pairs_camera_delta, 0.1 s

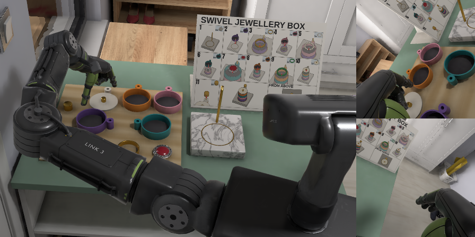R 455 4 1017, -7 76 65, 30 -60 74, 96, tips 15 -12 123, 21 106 124, 4 106 125, -13 107 122, -28 104 102. L -224 -75 1307, -7 76 65, -63 48 -62, 72, tips 15 12 123, 16 -105 124, 6 -44 74, -10 -40 66, -21 -39 60. Base. Camera 951, 7 -76 -65

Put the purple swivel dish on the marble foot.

R: position x=+0 y=+0 z=+0 rotation rx=+0.0 ry=+0.0 rz=+0.0 | L: position x=-34 y=+14 z=+27 rotation rx=+0.3 ry=+0.8 rz=+1.4 grip=-1 thumb thumb_x=+0 thumb_y=+0 thumb_z=+0 index index_x=+0 index_y=+0 index_z=+0 middle middle_x=+1 middle_y=+0 middle_z=+1 ring ring_x=+0 ring_y=+0 ring_z=+0 little little_x=+1 little_y=+0 little_z=+0 | base forward=+0 left=+0 turn_left=+0.0
